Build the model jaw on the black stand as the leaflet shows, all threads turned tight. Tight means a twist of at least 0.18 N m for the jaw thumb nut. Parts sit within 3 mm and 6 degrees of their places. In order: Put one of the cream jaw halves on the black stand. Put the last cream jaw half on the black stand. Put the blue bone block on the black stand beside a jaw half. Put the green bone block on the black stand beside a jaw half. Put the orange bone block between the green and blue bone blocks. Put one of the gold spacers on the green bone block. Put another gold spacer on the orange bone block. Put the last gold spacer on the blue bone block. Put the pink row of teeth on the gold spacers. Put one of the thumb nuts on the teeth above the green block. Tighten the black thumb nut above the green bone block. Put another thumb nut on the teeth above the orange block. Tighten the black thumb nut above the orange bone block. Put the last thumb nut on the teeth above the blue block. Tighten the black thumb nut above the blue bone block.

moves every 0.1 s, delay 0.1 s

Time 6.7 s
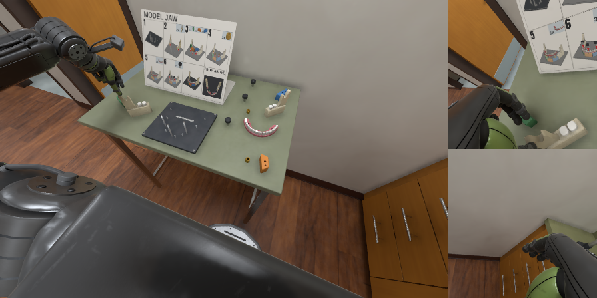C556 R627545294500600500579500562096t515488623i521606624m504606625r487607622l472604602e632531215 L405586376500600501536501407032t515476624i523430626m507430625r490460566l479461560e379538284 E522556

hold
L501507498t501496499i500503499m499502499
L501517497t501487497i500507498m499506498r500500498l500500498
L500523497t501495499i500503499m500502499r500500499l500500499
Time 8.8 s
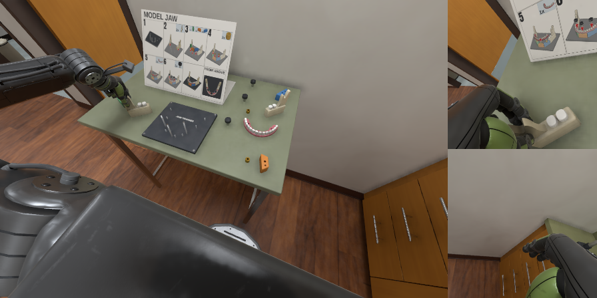C556 R627545294500600500579500562096t515488623i521606624m504606625r487607622l472604602e632531215 L405600375499600501536501407007t515463624i524442626m506441625r490460564l478461558e379539284 E522556

Lr500500497l501499498
Li497516494l501499498
Lr500500497l500500498
Lt504475489i496515494l500500498
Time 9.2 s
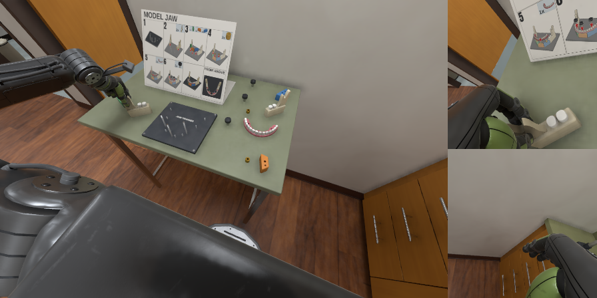C556 R627545294500600500579500562096t515488623i521606624m504606625r487607622l472604602e632531215 L405600375499600501536501407006t515463624i524442626m506441625r490460562l479460556e379539284 E522556

L501497500t504476490i497514495m500511495r500499497l500500498
L501490500t504477491i497513495r500499497l500499498
L498482499500502500500t504478491m500510496l500499498
L488479497500510500500t503479491r500499498
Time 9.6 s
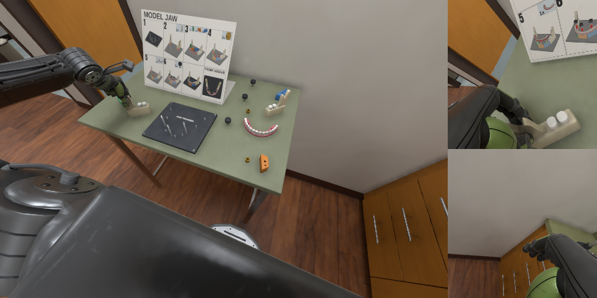C556 R627545294500600500579500562096t515488623i521606624m504606625r487607622l472604602e632531215 L405599375500600501536501407006t515463624i524442626m506441625r490459558l479460553e379539284 E522556

L477480496500518500500t503480492i497512495m499509496l500499499
L472486495500524500500t503481492r500499499l500499499
L474491495500527500500t503481493i498511496r499498499
L486494498501530500500
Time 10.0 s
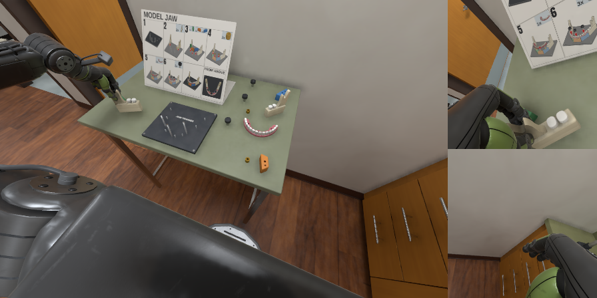C556 R627545294500600500579500562096t515488623i521606624m504606625r487607622l472604602e632531215 L397592374500600500513500401007t515463624i523442626m506441625r490458556l478458551e378531278 E522556

L503494501501533500500t503478491i498513495
L520495502500535500500m500509496
L531495503500536501500
L539495504500536501500
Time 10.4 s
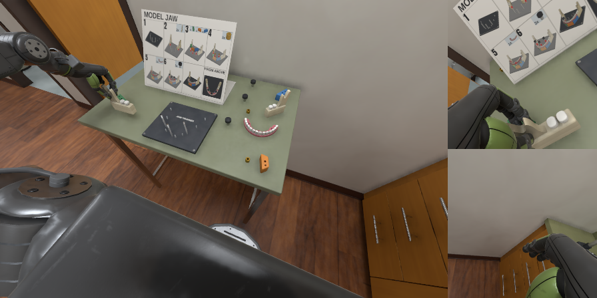C556 R627545294500600500579500562096t515488623i521606624m504606625r487607622l472604602e632531215 L397590374500600500466500406006t515463624i523442626m506441625r490457556l478458551e378535278 E522556

L544495504500535500500
L546495505500535500500
L548495505500535500500
L548496505499535500500
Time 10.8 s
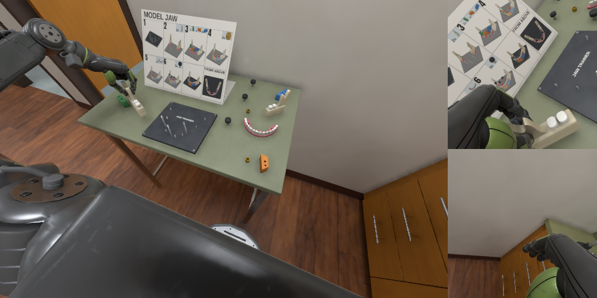C556 R627545294500600500579500562096t515488623i521606624m504606625r487607622l472604602e632531215 L412589376500600501427500431006t515463624i523442626m507441625r490457556l478458551e381547290 E522556

L548496505499535500500
L546495505500532500500
L541495504500529500500e535511536
L530499502500521500500e526504525
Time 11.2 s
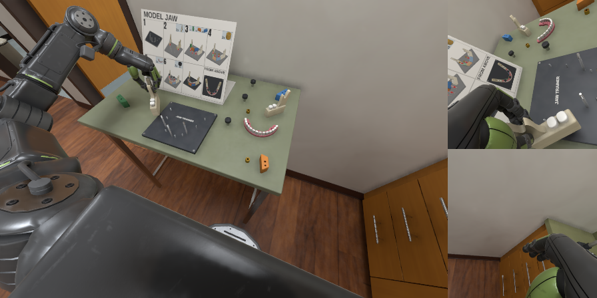C556 R627545294500600500579500562096t515488623i521606624m504606625r487607622l472604602e632531215 L435587379500600501401500483006t515463624i523442626m507441625r490457556l478458551e394560309 E522556

L517503500500512500500
L507504499500506500500
L502502499
hold
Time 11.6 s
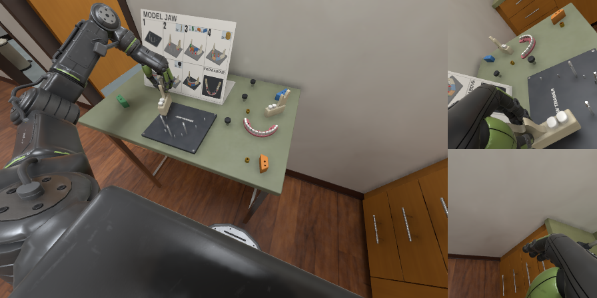C556 R627545294500600500579500562096t515488623i521606624m504606625r487607622l472604602e632531215 L444588380500600501400500505006t515463624i523442626m507441625r490457556l478458551e401562316 E522556

Lt504479492
hold
L499499499498500500500
L499501500495501499500
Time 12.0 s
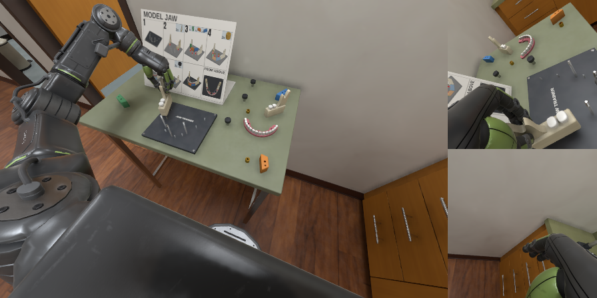C556 R627545294500600500579500562096t515488623i521606624m504606625r487607622l472604602e632531215 L444588380500600501400500505006t515463624i523442626m507442625r490457556l478458551e402562316 E522556

L500502500495501498500
L500503499
L500503498
L500503498
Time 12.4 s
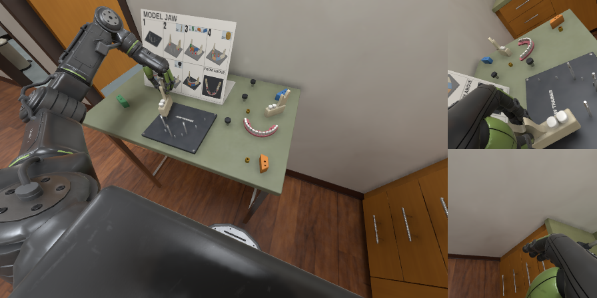C556 R627545294500600500579500562096t515488623i521606624m504606625r487607622l472604602e632531215 L444589380502600495400502506007t515463624i523442626m507442625r490457556l478458551e404562318 E522556

L500503499
L500504499
L500504499
L500504499
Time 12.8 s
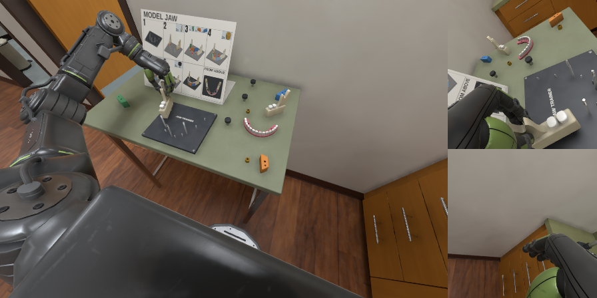C556 R627545294500600500579500562096t515488623i521606624m504606625r487607622l472604602e632531215 L444592380501600495400502506007t515463624i523442626m507442625r490457556l478458551e404563318 E522556

L500503499
L500503499
L500503499
L500504498
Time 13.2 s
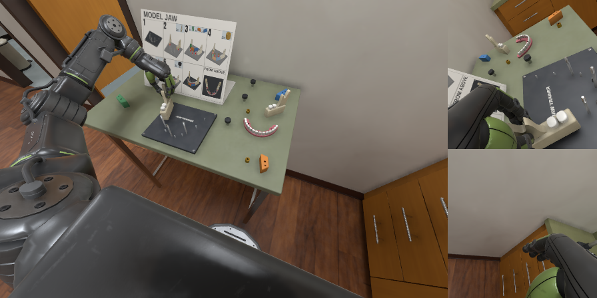C556 R627545294500600500579500562096t515488623i521606624m504606625r487607622l472604602e632531215 L444594380502600495400502506007t515463624i523442626m507442625r490457556l478458551e404564317 E522556

L500504498
L500503499
L500503499
L500504499
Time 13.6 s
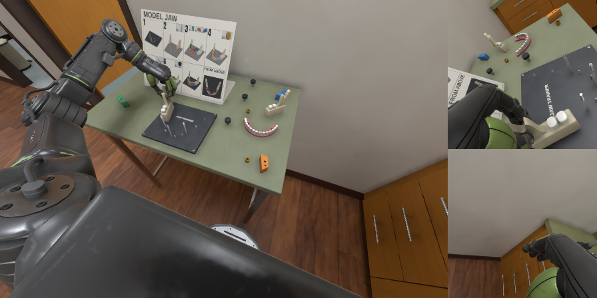C556 R627545294500600500579500562096t515488623i521606624m504606625r487607622l472604602e632531215 L444596380502600495400502506007t515463624i523442626m507442625r490457556l478458551e403565317 E522556

L500503499
hold
hold
L500499499
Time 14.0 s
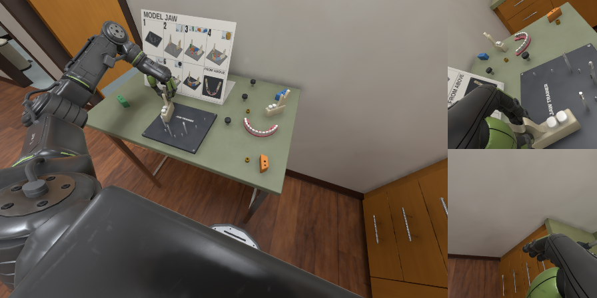C556 R627545294500600500579500562096t515488623i521606624m504606625r487607622l472604602e632531215 L444597380502600495400502506006t515464624i523442626m507442624r490457556l478458551e403565317 E522556

hold
hold
hold
hold
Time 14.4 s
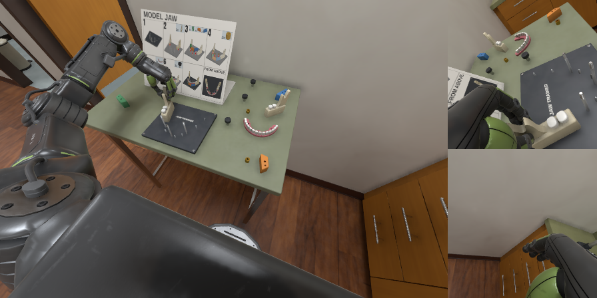C556 R627545294500600500579500562096t515488623i521606624m504606625r487607622l472604602e632531215 L444597380502600495400502506006t515464624i523442626m507442624r490457556l478458551e403565317 E522556

hold
Lt503485495i499509497m499506498
Lt501495499i500503499m500502499
Lt500501500i500499500m500499500
Lt500503500i499496500m500497500
Lt500505500i500493500m500494500
Lt500508499i500492499m500492500r500501502l500501501
Lt500506500i500495500m500496501r500502506l501502505
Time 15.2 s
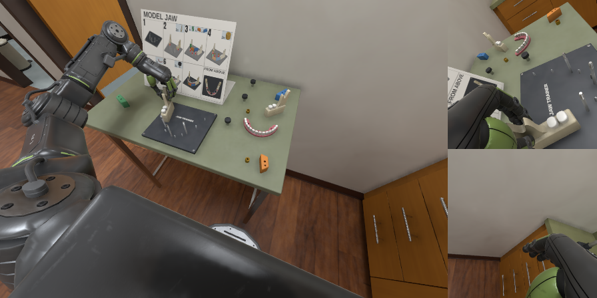C556 R627545294500600500579500562096t515488623i521606624m504606625r487607622l472604602e632531215 L444597380501600495400502506012t515466624i524440626m507439625r490457556l478458551e403565317 E522556

Lt500503500i500498500r500502504l500502504
Lr500502507l501502506
L500498499
L500496499r500500505l501501504
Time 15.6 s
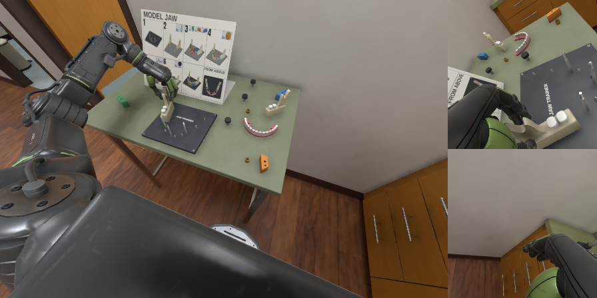C556 R627545294500600500579500562096t515488623i521606624m504606625r487607622l472604602e632531215 L444597380501600495400502506024t515473624i524434626m507434626r490459560l478460555e403565317 E522556

L500488499r500500502
L501477498t500507500i500494500m500493500
L504463494500497500500t500508500i500492500m500491500r500500501
L510457488500493501500
